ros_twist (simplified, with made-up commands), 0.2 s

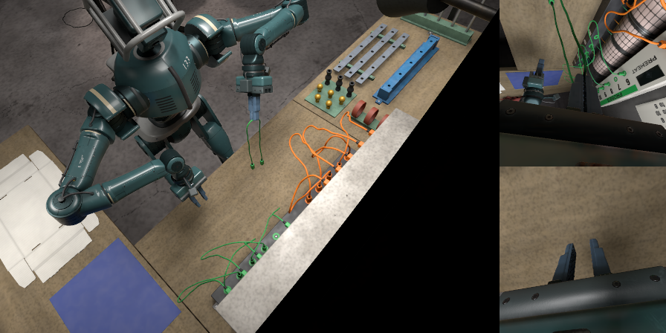R 369 -190 138, 29 0 -96, 0 -100 0, 23. L 395 83 355, 42 -51 -75, 90 17 39, 2. Base. Camera 870 -337 1134, -40 31 -86, 72 68 -9

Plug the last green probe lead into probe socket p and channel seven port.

right_twist: {linear: {x: 0.000, y: 0.000, z: 0.000}, angular: {x: 0.00, y: 0.00, z: 0.00}}
right_gripper: {position: 0.023}
left_twist: {linear: {x: 0.000, y: 0.000, z: 0.000}, angular: {x: 0.00, y: 0.00, z: 0.00}}
left_gripper: {position: 0.000}
cmd_vel: {linear: {x: 0.000, y: 0.000}, angular: {z: 0.00}}
